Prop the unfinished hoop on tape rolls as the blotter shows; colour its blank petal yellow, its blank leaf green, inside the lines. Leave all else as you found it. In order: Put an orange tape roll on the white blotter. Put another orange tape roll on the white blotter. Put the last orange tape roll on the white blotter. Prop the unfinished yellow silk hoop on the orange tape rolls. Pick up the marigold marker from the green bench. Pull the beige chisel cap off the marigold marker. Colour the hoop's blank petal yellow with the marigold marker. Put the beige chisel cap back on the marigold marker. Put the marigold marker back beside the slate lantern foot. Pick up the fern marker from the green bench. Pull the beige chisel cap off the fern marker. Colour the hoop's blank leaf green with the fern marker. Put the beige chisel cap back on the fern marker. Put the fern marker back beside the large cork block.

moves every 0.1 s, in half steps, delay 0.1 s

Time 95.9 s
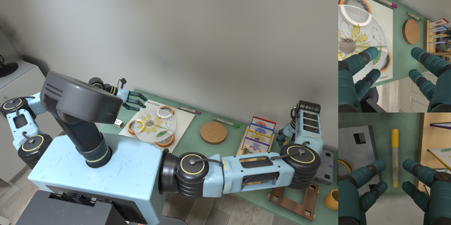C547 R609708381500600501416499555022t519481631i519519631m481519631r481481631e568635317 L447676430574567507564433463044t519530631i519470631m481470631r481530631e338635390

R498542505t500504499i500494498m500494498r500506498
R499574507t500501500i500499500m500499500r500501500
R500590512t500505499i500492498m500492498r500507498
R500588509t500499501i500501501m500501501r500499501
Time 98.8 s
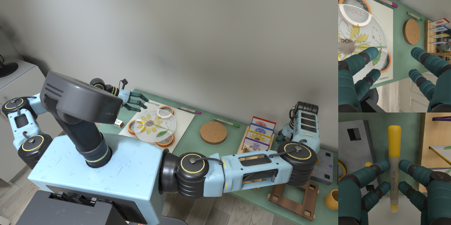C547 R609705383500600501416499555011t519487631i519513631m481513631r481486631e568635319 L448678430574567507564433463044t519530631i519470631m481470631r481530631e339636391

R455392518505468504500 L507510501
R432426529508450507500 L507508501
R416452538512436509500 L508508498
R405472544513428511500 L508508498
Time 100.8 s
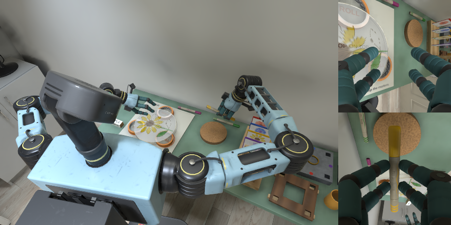C547 R539686417465591522469511406011t519487631i519513631m481513631r481486631e567634328 L455686431574567507564433463044t519530631i519470631m481470631r481530631e345639395

R401500544537434497500 L502504499
R402500546539434496500e487508546 L502504499
R402500546541436495500 L503502498e507498505
R404500545543438494500 L503502498e505496504
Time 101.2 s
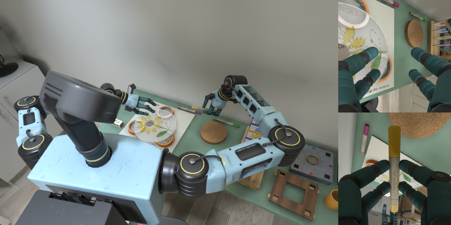C547 R523686425457587526505531405011t519487631i519513631m481513631r481486631e565635335 L456687431574567507564433463044t519530631i519470631m481470631r481530631e346639396

R404500545544440493500
R404500545544440493500 L501502497
R404500545544440493500 L501502497
R404502545545440491500 L501504497
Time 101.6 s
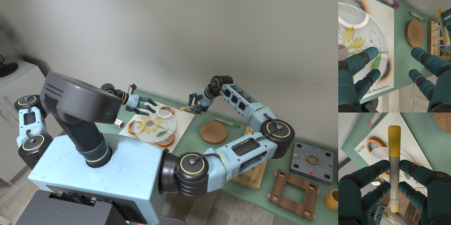C547 R507686432450581530537551422011t519487631i519513631m481513631r481486631e561638343 L456687431574567507564433463044t519530631i519470631m481470631r481530631e346638396

R405500547547442490500 L502504499
R404502545549444489500 L502504499
R404500545551446490500 L503502498
R404502545553446489500 L503502498
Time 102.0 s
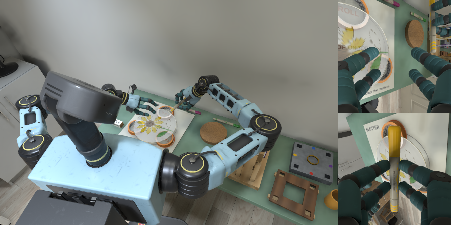C547 R492686440444576534560565454011t519487631i519513631m481513631r481486631e556641352 L457688431574567507564433463044t519530631i519470631m481470631r481530631e347639396

R405502544553448489500
R412502543550450488500 L502502499
R419500539545456491500 L502502499
R437500531536466491500 L503502496
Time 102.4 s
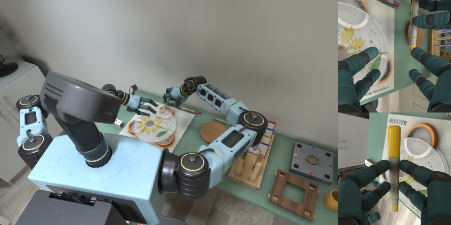C547 R477687447438570537572569492011t519487631i519513631m481513631r481486631e549645360 L457689432574567507564433463044t519530631i519470631m481470631r481530631e347639397

R456500520525476495500 L503502496
R476500511514486497500
hold
hold
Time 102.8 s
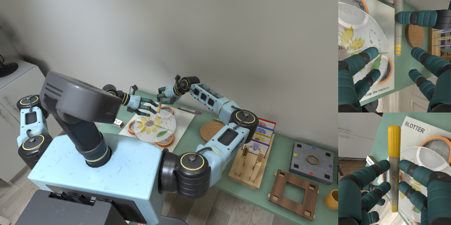C547 R471687450436567537574567507011t519487631i519513631m481513631r481486631e545647363 L458689431574567507564433463044t519530631i519470631m481470631r481530631e348639397

R499498498503500501500
hold
hold
hold
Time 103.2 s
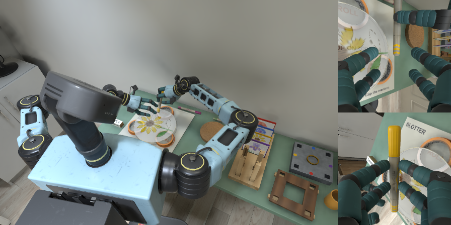C547 R471687450436566538574567508011t519487631i519513631m481513631r481486631e545647362 L458689432574567507564433463044t519530631i519470631m481470631r481530631e348639397

hold
hold
R503500496 L501498497
L503498496
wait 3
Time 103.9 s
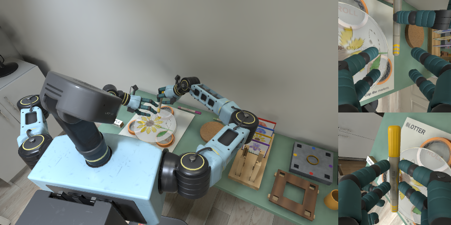C547 R471687450436566538574567508011t519487631i519513631m481513631r481486631e546647362 L458689431574567507564433463044t519530631i519470631m481470631r481530631e348639397

hold
L506502499500502500500t500495500i500505500m500505500r500495500
L512508498
L521514497t500495500i500505500m500505500
L526518497501502502500t500495500i500505500m500505500r500495500
L527518499t500495500i500505500m500505500r500495500
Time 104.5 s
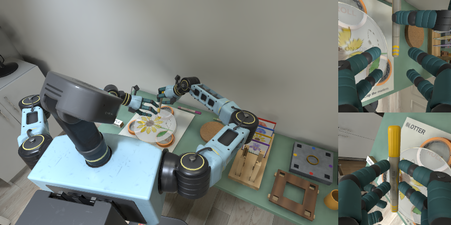C547 R471687450436566538574567508011t519487631i519513631m481513631r481486631e546647362 L460690431574567507564433462034t519525631i519475631m481475631r481526631e350640398

L522516499501502502500t500495500i500505500m500505500
L515510498t500495500i500505500m500505500r500495500
Lt500495500i500505500m500505500r500495500
Lt500495500i500505500m500505500
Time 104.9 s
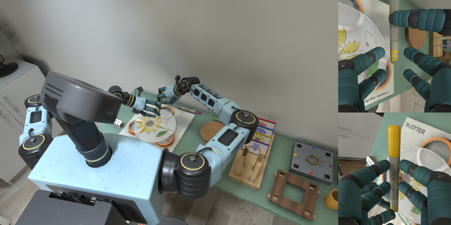C547 R471687450436566538574567508011t519487631i519513631m481513631r481486631e546647362 L464693432574567506564434461022t519518631i519480631m481481631r481520631e353641400

Lt500495500i500505500m500505500r500496500
Lt500495500i500505500m500505500r500496500
Lt500495500i500505500m500505500r500496500
Lt500495500i500505500m500505500r500496500
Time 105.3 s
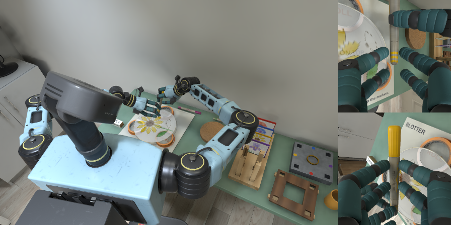C547 R471687450436566538574567508011t519487631i519513631m481513631r481486631e546647362 L464693432574567506564434461011t519512631i519486631m481486631r481515631e353641400

Lt500501500i500501500m500505500r500496500
Lm500505500r500496500
Lm500505500r500496500
Lm500505500r500496500
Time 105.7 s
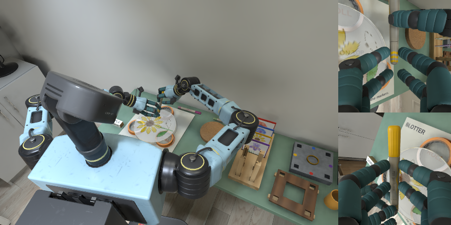C547 R471687450436566538574567508011t519487631i519513631m481513631r481486631e546647362 L464693432574567506564434461011t519513631i519486632m481492631r481511631e353641400

Lr500496500
Lr500498500
Rt500506497i500492497r500508497 Lt500490496i500516493m500513493r500487494
Lt500481491i500529484m500526483r500474484
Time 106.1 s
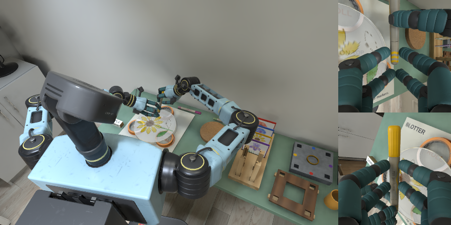C547 R471687450436566538574567508010t519487630i519513631m481513631r481486631e546647362 L464693432574567506564434461008t519512631i519488631m481495631r481508631e353641400

Lt500475485i500537474m500534472r500466474
Lt500477486i500536475m500533474
Lt500477487
Lr500467476
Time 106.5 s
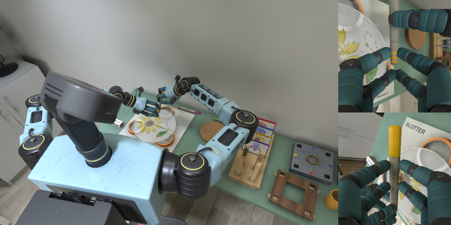C547 R471687450436566538574567508010t519487630i519513631m481512631r481486631e546647362 L464693432574567506564434461005t519510630i519489631m481497630r481506630e353641400

hold
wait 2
Rt500502500i500496499m500496499r500505499
R499498498500502500500t500499500i500501500m500501500r500501500e497492506
R496498497t500498500i500502500m500502500r500498500
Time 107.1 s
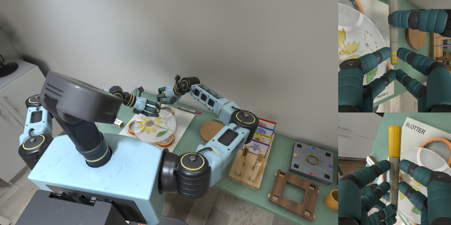C547 R471687450436566538574567508011t519487630i519514631m481513631r481485631e546647362 L464693432574567506564434461005t519510630i519489631m481497630r481506630e353641400

R494498497500504500500t500496500i500504500m500504500r500496500
hold
hold
Rt500500499
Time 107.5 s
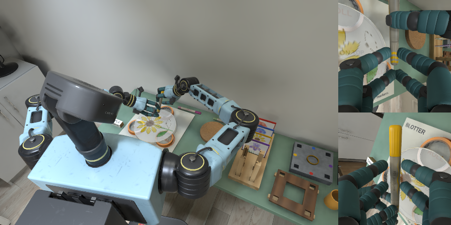C547 R470687449436566539574567506018t519483630i519517631m481517631r481482631e546646362 L464693432574567506564434461005t519510630i519489631m481497630r481506630e353641400

hold
hold
R497500499498500501500t500501502i500495500m500495500r500506500
R498500501497502502500
Ri500495500m500495500
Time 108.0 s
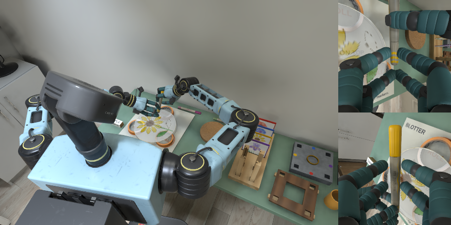C547 R470687450436566539574567506015t519484631i519515631m481515631r481485631e545646363 L464693432574567506564434461005t519510630i519489631m481497630r481506630e353641400

Rt500504500i500495500m500501500r500506500
R499500498t500501500i500495500r500501500
Rt500504499i500494498m500493498r500507498
Rt500510496i500483492m500480492r500517492
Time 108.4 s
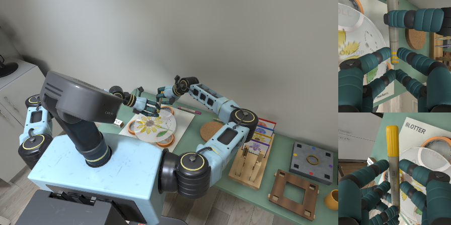C547 R470687450436566539573568504012t519485631i519513632m481515631r481486632e545646363 L464693432574567506564434461005t519510630i519489631m481497630r481506630e353641400

Rt500517492i500474485m500473486r500527485
Rt500519491i500473484m500472485r500529483
Rt500518491 Lt500478488i500537474
hold
Rt500517492
Ri500473484
hold
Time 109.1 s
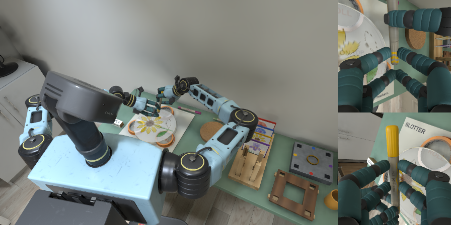C547 R470687450436566539573568504009t519487630i519511631m481513631r481488631e545646363 L464693432574567506564434461005t519510630i519489631m481497630r481506630e353641400

L500500496
L498500492
L498502488
L496504481
L496506477
L494508473
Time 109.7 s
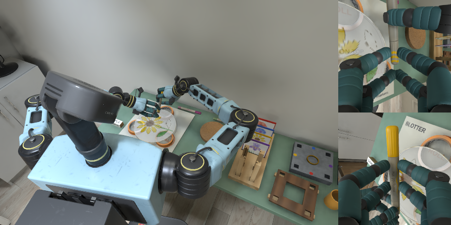C547 R470687450436567539573568504009t519487630i519511631m481513631r481488631e545646363 L463694430574567506564434461005t519510630i519489631m481497630r481506630e353641399

L492508470
L491508468
L490508466
L493508467
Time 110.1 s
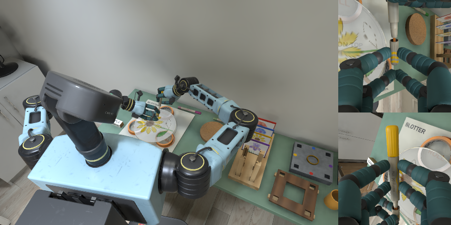C547 R470687450436566539573568504009t519487630i519511631m481513631r481488631e545646363 L462695425574567506564434461005t519510630i519489631m481497630r481506630e351641398

L494506473
hold
L498502492
hold
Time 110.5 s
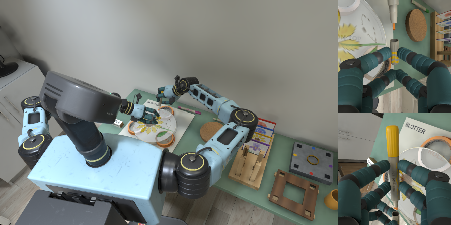C547 R470687450436566539573568504009t519487630i519511631m481513631r481488631e545646363 L461696422574567506564434461005t519510630i519489631m481497630r481506630e349641397

hold
hold
R492502498510492497500 L491504500509506500500
R484506500519484494500 L480508502517514502500
R471512502532474487500 L467516507529522502500
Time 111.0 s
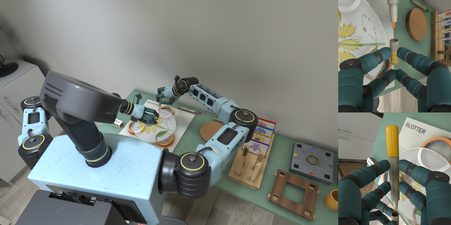C547 R469688450436566539574567509009t519487630i519511631m481513631r481488631e545647363 L460697423574567506563435457005t519510630i519489631m481497630r481506630e349641397

R463516504541468484500 L459520509537526505500
R461520504547466481500 L453526510541530504500
R458522503549464482500 L451528511544532505500
R458524503549462482500 L450530512544532505500
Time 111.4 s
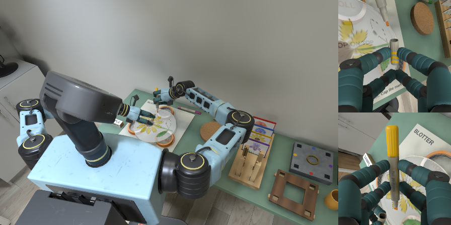C547 R463691451434562543575554537009t519487630i519511631m481513631r481488631e543650364 L453700424573567509556448436005t519510630i519489631m481497630r481506630e344642394

R458528503549462482500 L450532512544532505500
R459530505551462481500 L450536512544532505500
R459534505551464481500 L451540511544532505500
R459536505551464481500 L451542511544532505500t500479489i501537473
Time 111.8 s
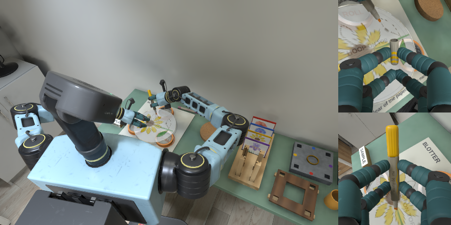C547 R457695452431557545569532565009t519487630i519511631m481513631r481488631e539655365 L445706427573567513544467416005t519510630i519489631m481497630r481506630e339643390

R459538505549462482500 L451546511542532506500
R459540505549462482500t500516493i500472483 L454544512542530506500
R461540504548464483500 L456544511540528505500
R467534502541470484500 L465536508532524505500
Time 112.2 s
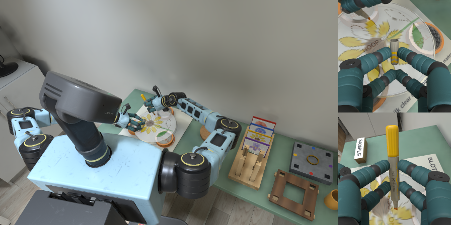C547 R450702453427552545555506583009t519487630i519511631m481513631r481488631e533662366 L438713429574566515529489405005t519510630i519489631m481497630r481506630e336646386

R476526502532478487500 L475526505523518503500
R486516499520486491500 L486514503
R495508498 L496504500507504501500
L499500498
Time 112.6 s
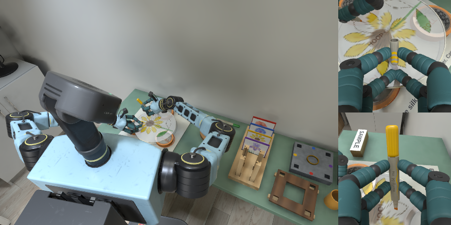C547 R446705454426550544546491588009t519487630i519511631m481513631r481488631e529665366 L434717430574565516522499402005t519510630i519489631m481497630r481506630e335647384

hold
hold
hold
L501502497
hold
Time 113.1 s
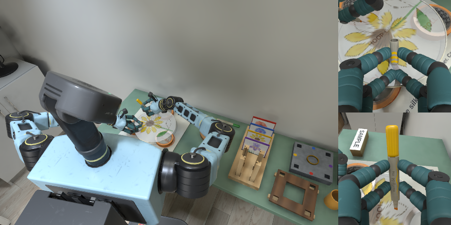C547 R446705454426550544546490588009t519487630i519511631m481513631r481488631e529665366 L434717430574565517522500402005t519510630i519489631m481497630r481506630e335647384

hold
L502502499t499479489i501537473
Li501537473
L501502497i501537473
